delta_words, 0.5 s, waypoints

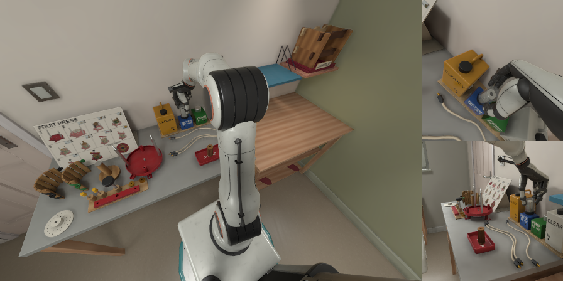R -167 513 701, 1 100 -1, -60 1 80, 55, tips 21 28 176, 34 105 178, 9 105 178, -14 57 94, -30 55 84. Camera 666, 0 76 65, 100 0 0

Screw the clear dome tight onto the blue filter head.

R away 2 ccw 31 tipleft 1 close 10t500505500i500495500m500494500r500500500l500500500
